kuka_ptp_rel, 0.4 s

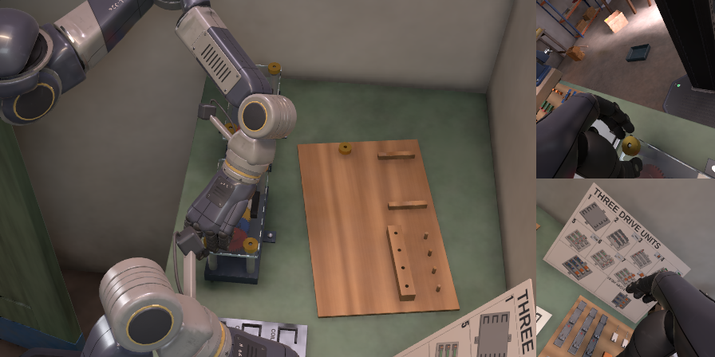R joints 43 84 -38 101 60 -115 35, 491 -240 305, 0 0 -100, 100 0 0, 96, tips 15 -12 123, 21 106 124, 4 106 125, -13 107 122, -28 104 102. L joints 44 100 -102 95 137 -72 -88, 377 112 102, 0 0 -100, 60 80 0, 31, tips 15 -24 125, 24 -70 125, 6 -70 125, -10 -40 66, -22 -39 59. Torso joints 546. Base. Camera 523 -634 1166, -5 64 -77, 100 9 1

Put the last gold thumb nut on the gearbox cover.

R: PTP_REL {A1 0.00, A2 -0.03, A3 -0.03, A4 -0.06, A5 -0.04, A6 0.05, A7 -0.05}
L: PTP_REL {A1 13.39, A2 -0.09, A3 2.01, A4 16.29, A5 -15.55, A6 23.19, A7 41.05}
L: GRIP(31.5)
